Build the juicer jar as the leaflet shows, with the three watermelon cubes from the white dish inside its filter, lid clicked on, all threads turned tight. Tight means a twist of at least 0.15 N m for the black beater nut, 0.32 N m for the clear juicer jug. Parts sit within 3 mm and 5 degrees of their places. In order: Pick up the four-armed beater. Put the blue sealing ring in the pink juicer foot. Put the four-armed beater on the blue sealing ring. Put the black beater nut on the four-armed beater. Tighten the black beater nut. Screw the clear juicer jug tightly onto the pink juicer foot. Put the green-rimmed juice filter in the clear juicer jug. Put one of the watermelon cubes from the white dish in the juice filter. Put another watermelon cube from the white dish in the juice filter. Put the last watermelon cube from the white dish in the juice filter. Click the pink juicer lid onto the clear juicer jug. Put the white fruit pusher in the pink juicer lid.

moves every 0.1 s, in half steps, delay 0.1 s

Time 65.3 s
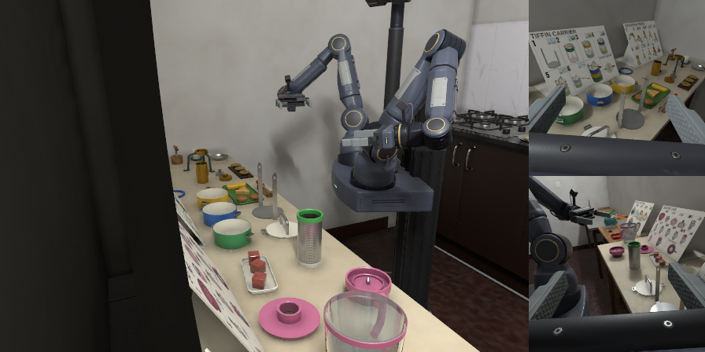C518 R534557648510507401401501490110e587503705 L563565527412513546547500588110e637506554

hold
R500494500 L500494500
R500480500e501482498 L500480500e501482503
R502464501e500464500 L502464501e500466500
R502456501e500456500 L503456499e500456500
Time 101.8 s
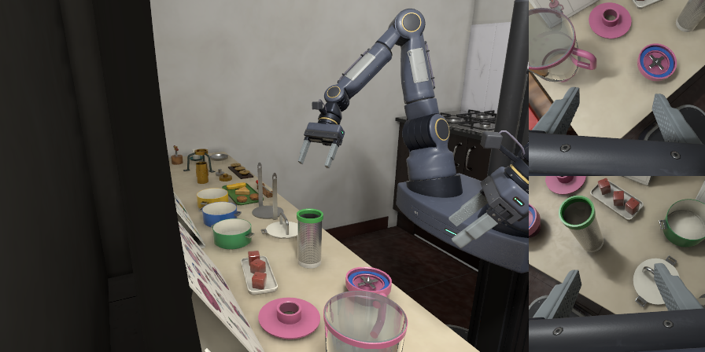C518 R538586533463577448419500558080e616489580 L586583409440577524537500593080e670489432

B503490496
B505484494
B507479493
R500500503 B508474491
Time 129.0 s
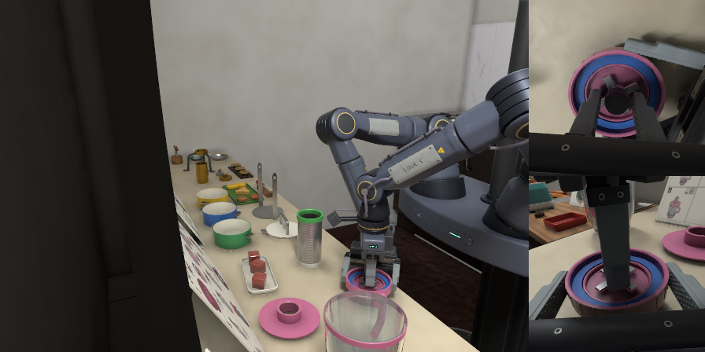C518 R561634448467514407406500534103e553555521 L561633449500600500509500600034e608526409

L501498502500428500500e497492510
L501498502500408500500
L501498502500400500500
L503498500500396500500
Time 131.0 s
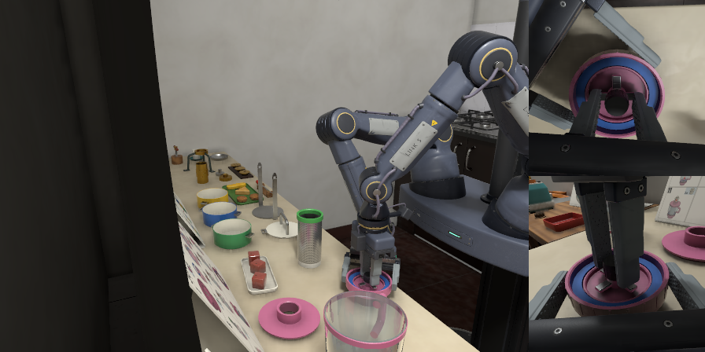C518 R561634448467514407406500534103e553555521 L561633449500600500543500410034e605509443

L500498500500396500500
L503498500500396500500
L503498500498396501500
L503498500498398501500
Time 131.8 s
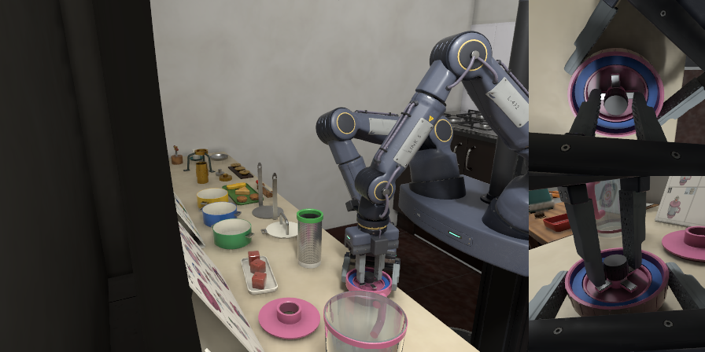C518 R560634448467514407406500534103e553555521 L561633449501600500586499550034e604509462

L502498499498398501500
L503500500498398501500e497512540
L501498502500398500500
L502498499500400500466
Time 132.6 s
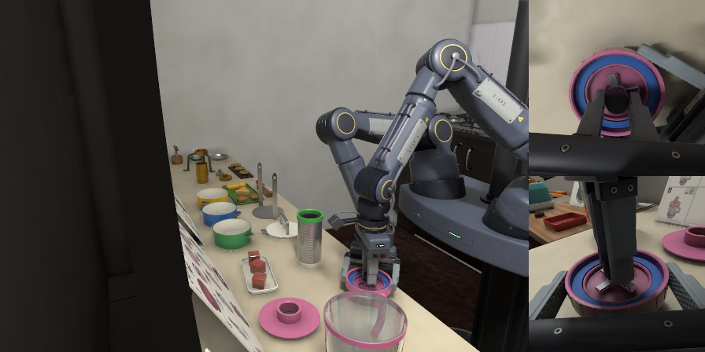C518 R561634448467514407406500534103e553555521 L561632449500600500490500600024e603514477

hold
hold
hold
hold
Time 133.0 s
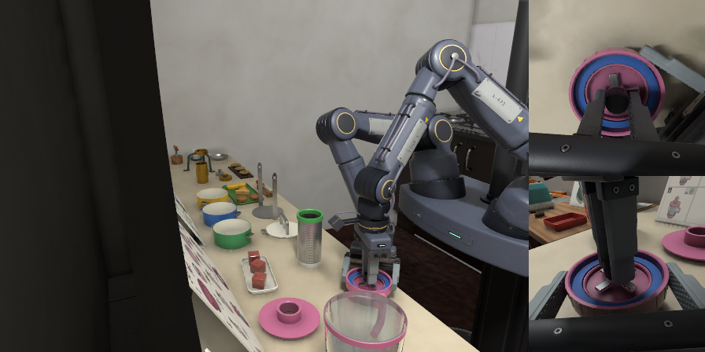C518 R561634448467514407406500534103e553555521 L561632449500600500490500600024e603514477

L503500500500522500500
L503500500500548500500
L503500500500576500500
L503500500500592500500
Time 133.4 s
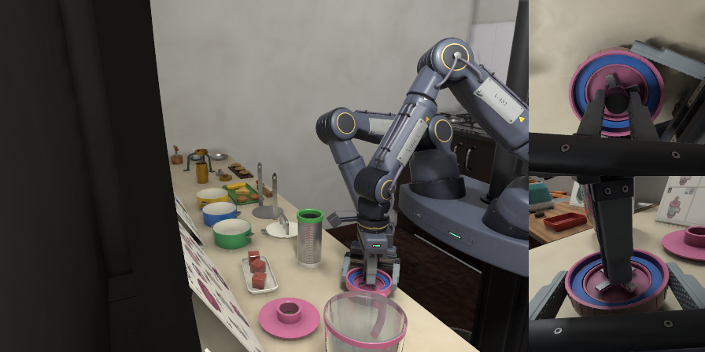C518 R561634448467514407406500534103e553555521 L561632449500600500523500597024e604512473

L503500500500600500500
L503500500500602500500
L503500500500604500500
L503500500500604500500
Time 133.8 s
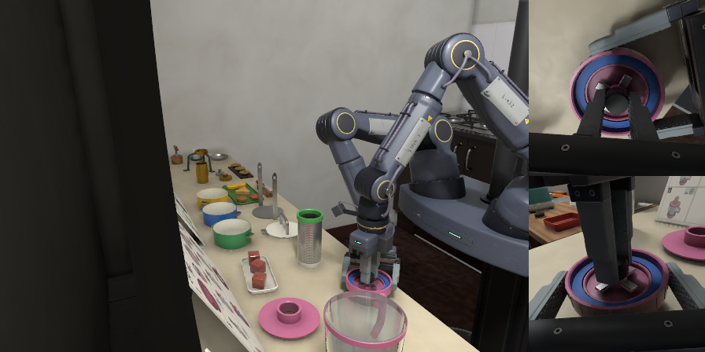C518 R561634448467514407406500534103e553555521 L561632449500600499589500546024e604509464

L503500500502602499500
L503500500502602499500
L504500502502604499500
L504500502502604499500
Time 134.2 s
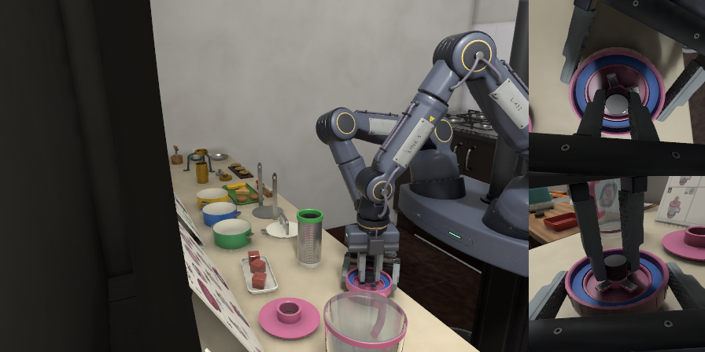C518 R561634448467514407406500534103e553555521 L561632449500600500598500480024e605508454

L504500502502602499500
L503500500500602500500
L503500500500602500500
L503500500500602497500
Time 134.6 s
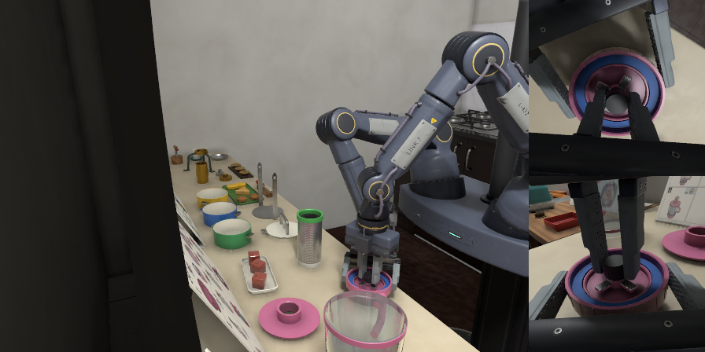C518 R561634448467514407406500534103e553555521 L561632449500600500548500412024e605509445

L503500500500600497500
L503500500500604500500
L503500500500604500500
L503500500500602500500
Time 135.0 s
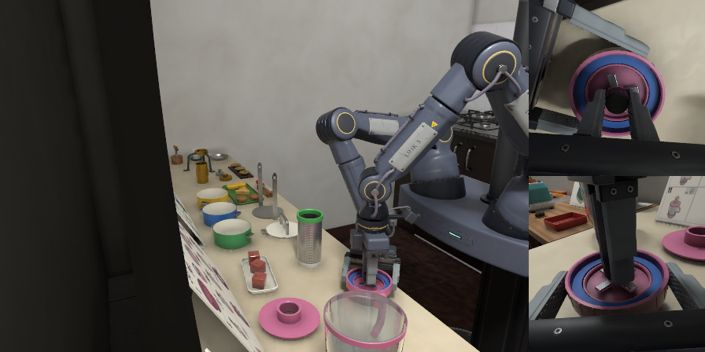C518 R561634448467514407406500533103e553555521 L561632449500600500482500402024e606511436

L503500500500602500500
L503500500500602500500
L503500500500602500500
L503500500500602500500
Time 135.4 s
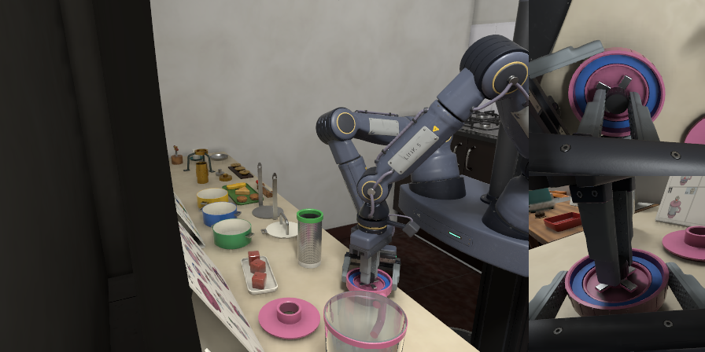C518 R561634448467514407406500533103e553555521 L561632449500600500418500442024e606513428

L503500500500602500500
L503500500500600500500
L503500500499602498500
L503500500499604498500
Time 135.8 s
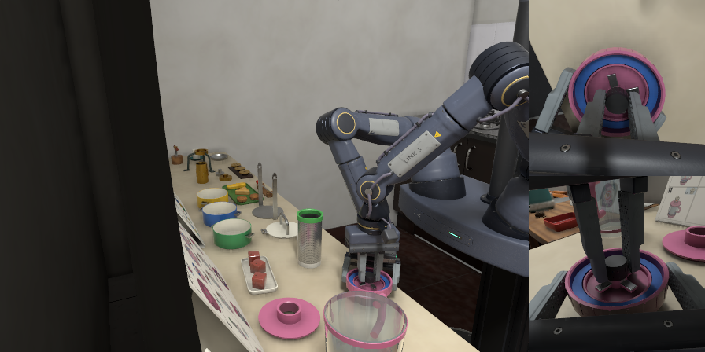C518 R561634448467514407406500533103e553555521 L561633449500600500401500516024e607517421

L503500500502602499500
L503500500502602499500
L503500500500604500500
L503500500500604500500
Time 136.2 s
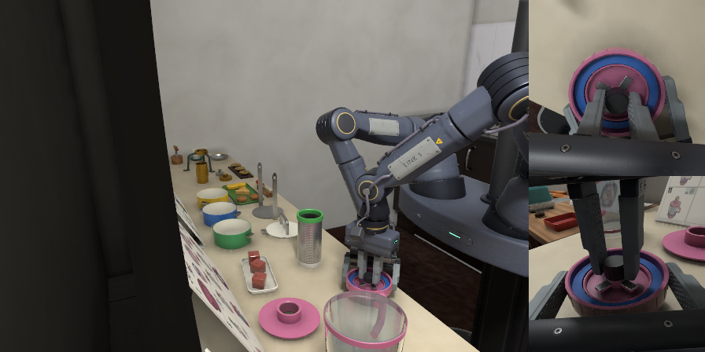C518 R561634448467514407406500533103e553555521 L561633449500600500440500580024e608521414

L503500500500602500500
L501500502500600500510
L501500502500580500500
L501500502500560500500
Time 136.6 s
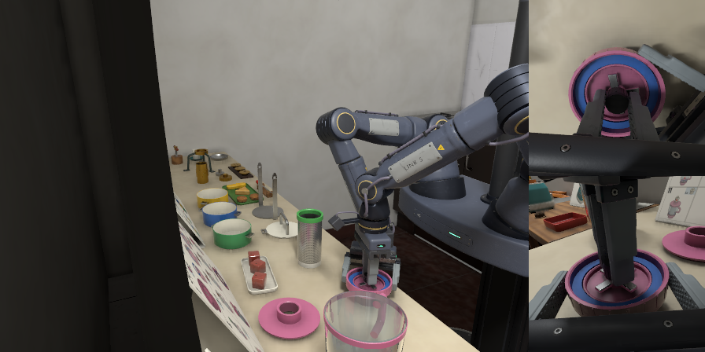C518 R560634448467514407406500534103e553555521 L561633449500600500506500600032e608525409

L501498502500534500500
L501498502
hold
hold
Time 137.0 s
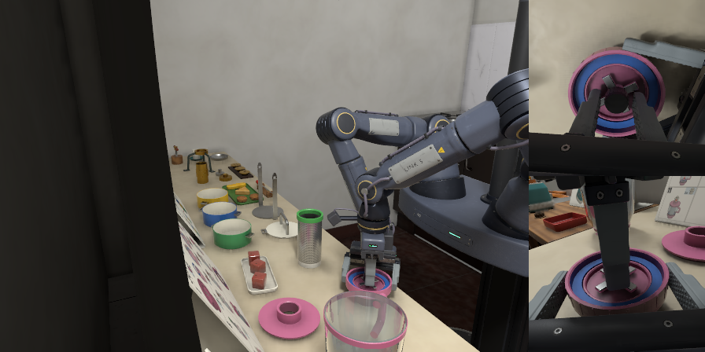C518 R560634448467514407406500534103e553555521 L561633449500600500522500598034e608526408

hold
hold
L501498502500478500500e497502500
L501498502500452500500
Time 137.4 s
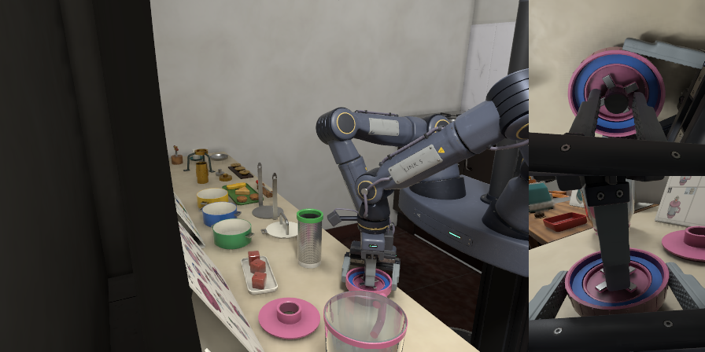C518 R560634448467514407406500534103e553555521 L561633449500600500510500599034e608526408

L503498500500424500500
L503498500500406500500
L501498502500398500500
L501500502499396498500
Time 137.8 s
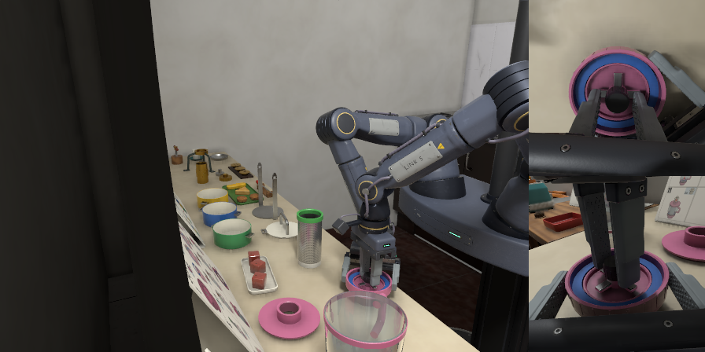C518 R560634448467514407406500534103e553555521 L561633449500600500444500583034e608522413

L500498500498396501500
L500498500498398501500
L501498502500398500500
L501498502500398500500
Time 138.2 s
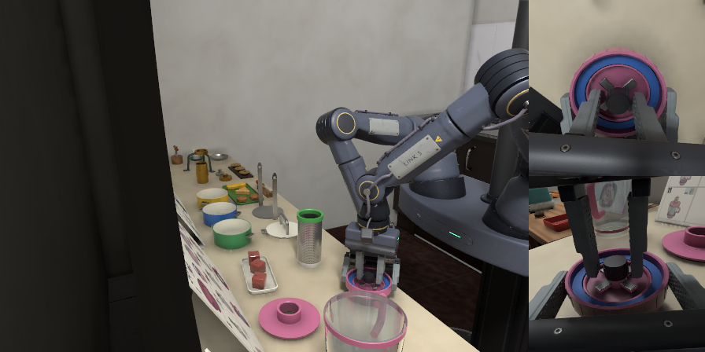C518 R560634448467514407406500534103e553555521 L561633449500600500404500529034e607518419

L503498500500398500500
L503498500500398500500
L501498502500398500500
L501500502500396500500
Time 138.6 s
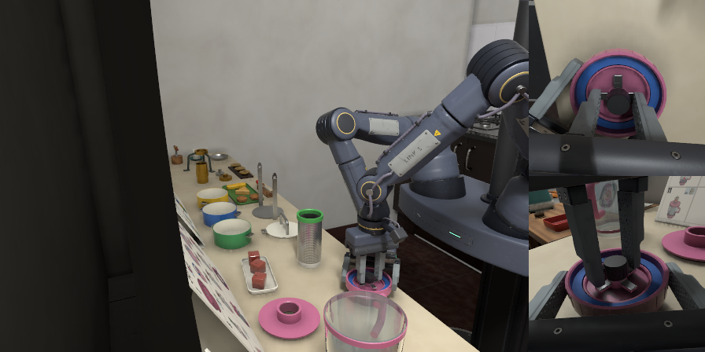C518 R560634448467514407406500534103e553555521 L561633449500600500411500454034e606514426

L501500502500398500500
L503498500499396498500
L501498502499396498500
L501500502500398500500
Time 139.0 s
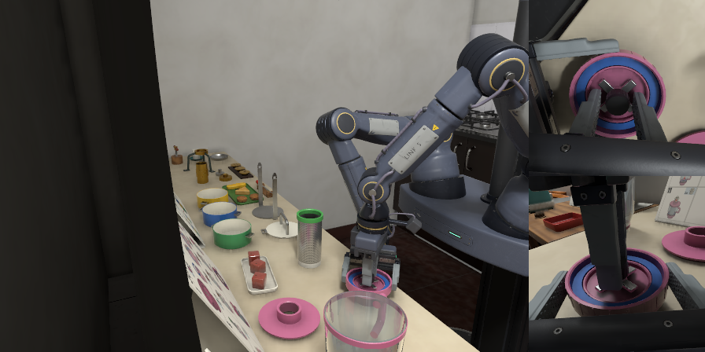C518 R560634448467514407406500534103e553555521 L561633449501600500468500405034e606511434

L501500502498398501500
L503498500498400501500
L503498500500396500500
L502498499500398500500e497498530
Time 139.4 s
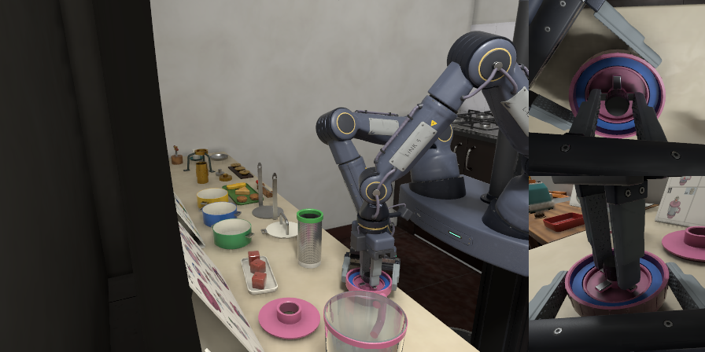C518 R560634448467514407406500534103e553555521 L561633449500600500543500410034e605509443

L500498500500398500500
L501498502500398500500
L501498502500398500500
L501500502498398501500
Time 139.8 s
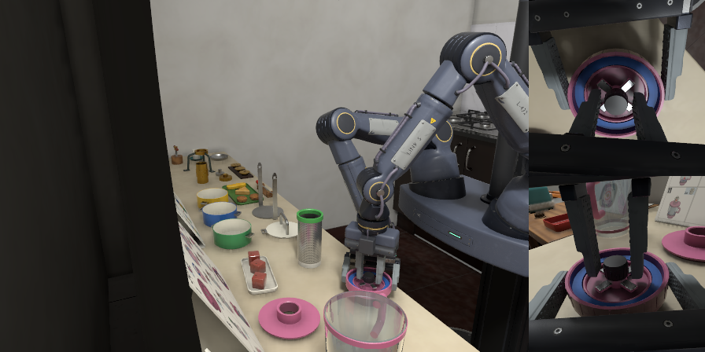C518 R560634448467514407406500534103e553555521 L561633449500600500597500476034e605509451

L503500500498398501500
L503498500500400500500
L503498500500398500500
L500498500500396500500
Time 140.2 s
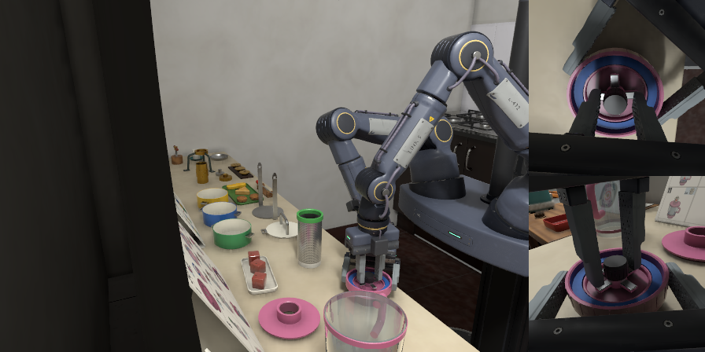C518 R560634448467514407406500534103e553555521 L561633449500600500591500541034e604509461

L501500502500396500500
L501500502498400501500
L503500500498400501500
L503498500500402500466
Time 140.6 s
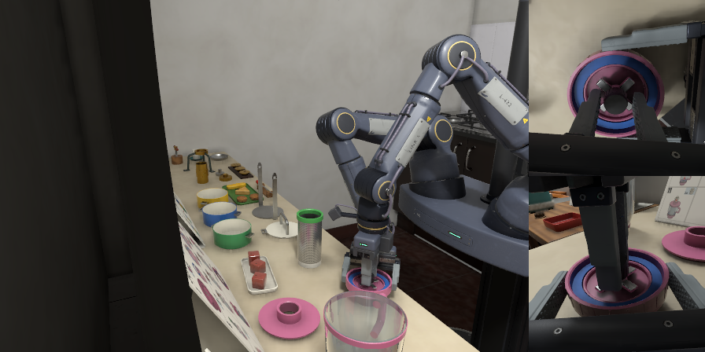C518 R560634448467514407406500534103e553555521 L561633449500600500528500596034e603512471

L502498499500420500500
L500498500500438500500
L500498500500468500500
L501500502500490500500
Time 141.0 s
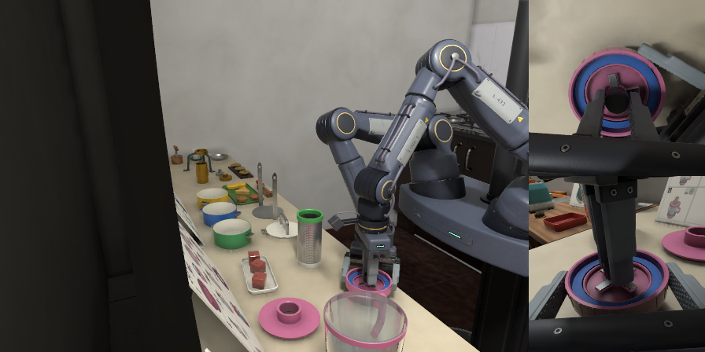C518 R560634448467514407406500534103e553555521 L561633449501600500490500599024e603514477

hold
hold
hold
hold
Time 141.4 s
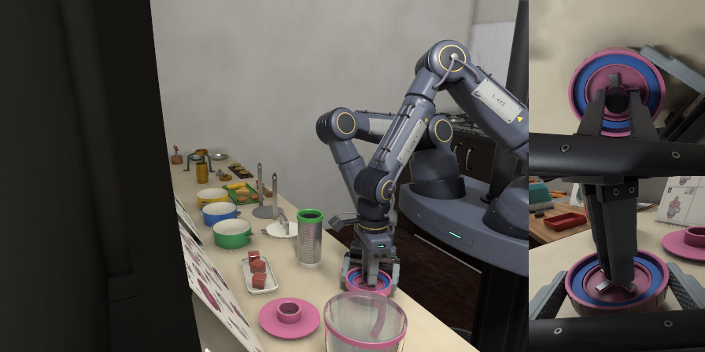C518 R560634448467514407406500534103e553555521 L561633449500600500490500599024e603514477

L503500500500524500500
L503500500500550500500
L503500500500574500500
L503500500500592500500
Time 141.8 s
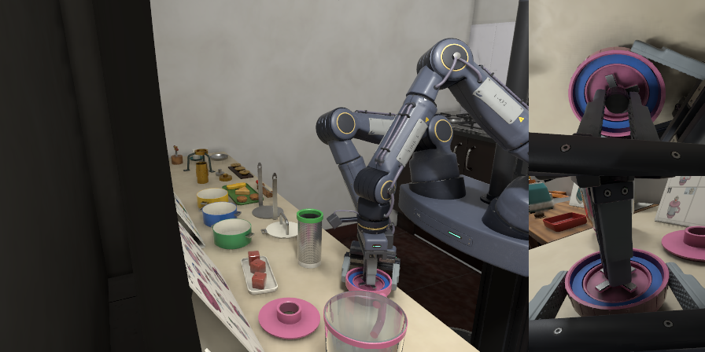C518 R560634448467514407406500534103e553555521 L561633449500600500531500595024e603512473

L503500500500602500500
L503500500500604500500
L501500502500602500500
L501500502502602499500
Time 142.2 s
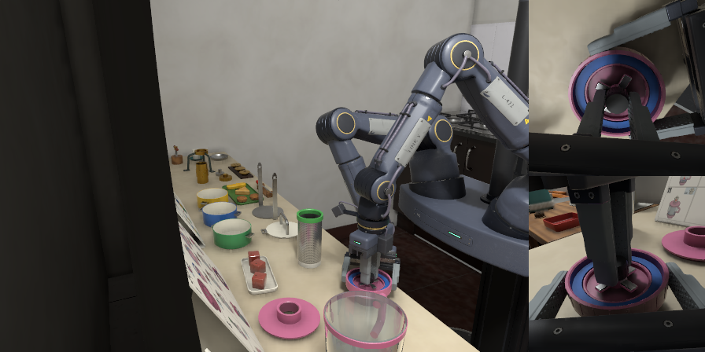C518 R561634448467514407406500534103e553555521 L561633449500600499584500555024e604510464

L501500502502604499500
L504500502502600499500
L504500502502600499500
L504500502502602499500
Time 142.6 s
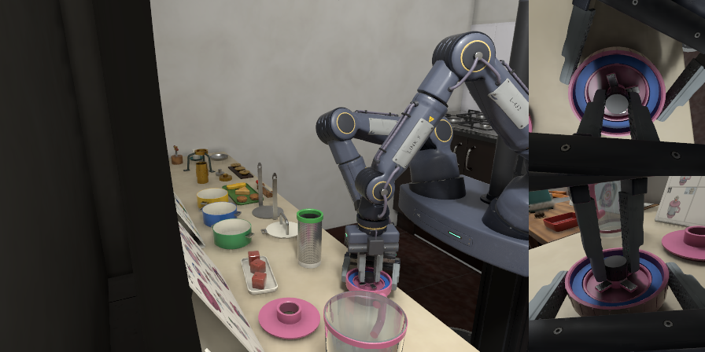C518 R561634448467514407406500534103e553555521 L561633449500600499596500471024e604509455

L504500502502604499500
L504500502502604499500e502504446
L504500502502604499500
L503500500500602497500
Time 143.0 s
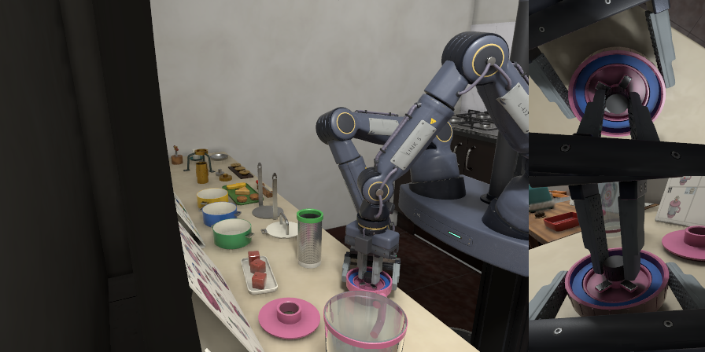C518 R561634448467514407406500534103e553555521 L561633449499600500556500417024e605509444

L503500500500604497500
L504500499502600499500
L504500499500602500500
L504500499500602500500
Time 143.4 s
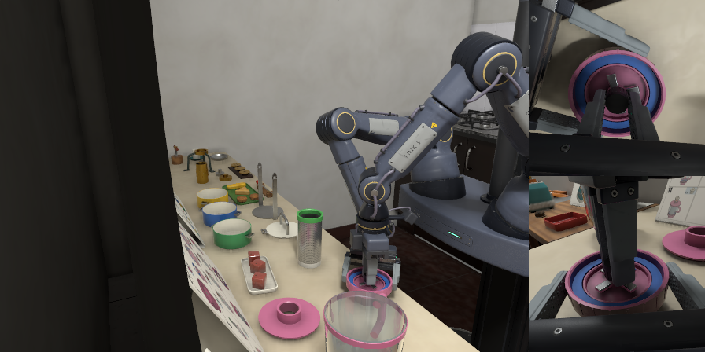C518 R561634448467514407406500533103e553555521 L561633449500600500473500404024e606511436

L503500500500604500500
L503500500500602500500
L503500500500602500500
L503500500499602498500
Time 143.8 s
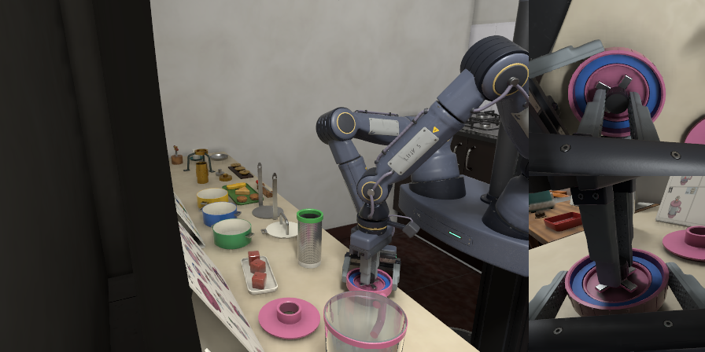C518 R561634448467514407406500533103e553555521 L561633449500600500419500442024e606514427

L503500500499602498500
L503500500500602500500
L503500500502604499500
L503500500502600499500
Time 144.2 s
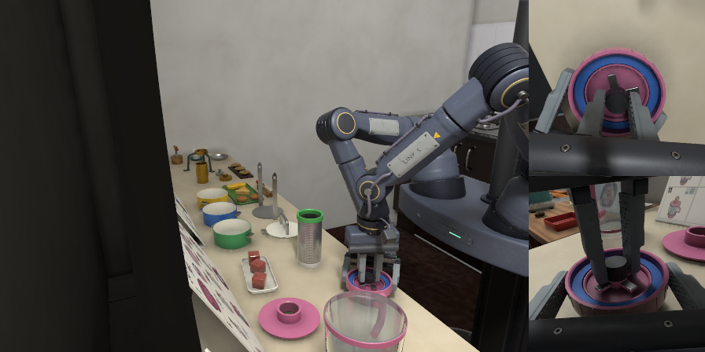C518 R561634448467514407406500534103e553555521 L561633449500600500403500525024e607518420

L503500500500600500500
L503500500500602500500
L503500500500602500500
L503500500500604500500
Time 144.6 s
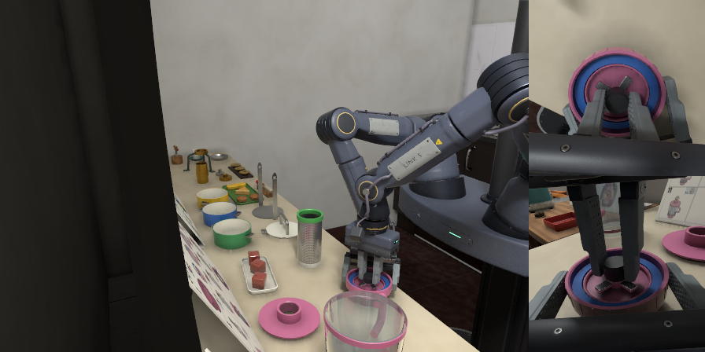C518 R561634448467514407406500534103e553555521 L561633449500600500448500586024e607522414

L503500500500604500500
L501500502500598500500
L501500502500584500500
L501498502500564500500
